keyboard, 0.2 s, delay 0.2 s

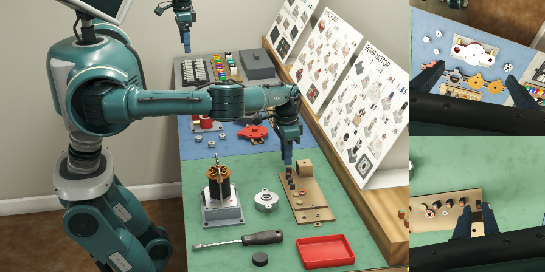R 185 784 1374, 0 100 0, -17 0 99, 19. L -109 543 1815, 0 100 0, -16 0 99, 110. Base. Camera 845, -3 45 89, 100 8 0

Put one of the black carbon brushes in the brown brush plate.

R> f1
